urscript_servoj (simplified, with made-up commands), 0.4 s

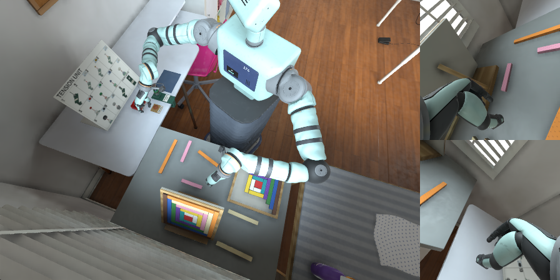R joints 33 67 -24 125 74 -95 81, 469 -280 133, -1 0 -100, 100 0 -1, 18, tips 12 18 105, 12 61 106, 6 36 62. L joints 53 66 -53 118 73 -83 79, 481 218 88, -11 3 -99, -98 17 11, 18, tips 12 -18 105, 12 -61 106, 5 -36 62. Torso joints 243. Base. Camera 623 330 940, -29 -29 -91, -70 72 0
right: servoj([0.5682, 1.1676, -0.4229, 2.1903, 1.2955, -1.6655, 1.4155])
right: rq_move(197)
right: set_thumb([0.012, 0.018, 0.105])
right: set_index([0.012, 0.061, 0.106])
right: set_middle([0.006, 0.036, 0.062])
left: servoj([0.9229, 1.1531, -0.9284, 2.0602, 1.2794, -1.4511, 1.3798])
left: rq_move(197)
left: set_thumb([0.012, -0.018, 0.105])
left: set_index([0.012, -0.061, 0.106])
left: set_middle([0.005, -0.036, 0.062])
set_torso([0.243])
set_base([0.000, 0.000, 0.0000])

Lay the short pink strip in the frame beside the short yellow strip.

right: servoj([0.5667, 1.1687, -0.4216, 2.1920, 1.2957, -1.6644, 1.4156])
right: set_thumb([0.012, 0.017, 0.105])
left: servoj([1.0344, 0.7983, -1.0301, 1.8096, 1.1192, -1.8067, 1.9989])
left: rq_move(198)
left: set_index([0.013, -0.060, 0.106])
set_base([0.000, 0.000, -0.0005])
